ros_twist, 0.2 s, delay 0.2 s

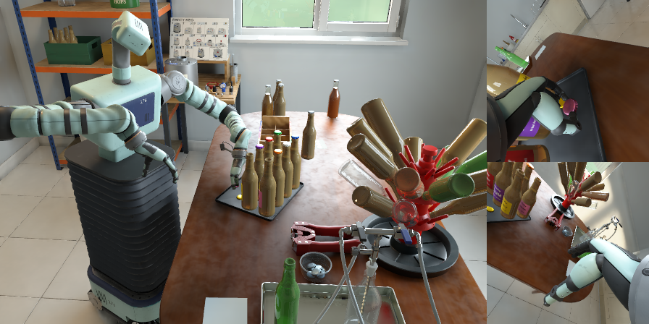R 469 -243 278, 0 0 -100, 94 34 1, 81, tips 13 -10 103, 18 89 104, 3 90 105. L 461 153 28, 0 0 -100, -47 88 0, 15, tips 14 -20 91, 14 -58 92, 6 -37 53. Base. Camera 1241 -951 899, -49 72 -49, 83 56 0

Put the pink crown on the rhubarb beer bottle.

right_twist: {linear: {x: 0.000, y: 0.000, z: 0.000}, angular: {x: 0.00, y: 0.00, z: 0.00}}
right_gripper: {position: 0.081}
right_thumb: {thumb_x: 0.000, thumb_y: 0.000, thumb_z: 0.000}
right_index: {index_x: 0.000, index_y: 0.000, index_z: 0.000}
right_middle: {middle_x: 0.000, middle_y: 0.000, middle_z: 0.000}
left_twist: {linear: {x: 0.016, y: -0.024, z: 0.236}, angular: {x: 0.00, y: -0.01, z: 0.20}}
left_gripper: {position: 0.000}
left_thumb: {thumb_x: 0.000, thumb_y: 0.000, thumb_z: 0.000}
left_index: {index_x: 0.000, index_y: 0.000, index_z: 0.000}
left_middle: {middle_x: 0.000, middle_y: 0.000, middle_z: 0.000}
cmd_vel: {linear: {x: 0.000, y: 0.000}, angular: {z: 0.00}}
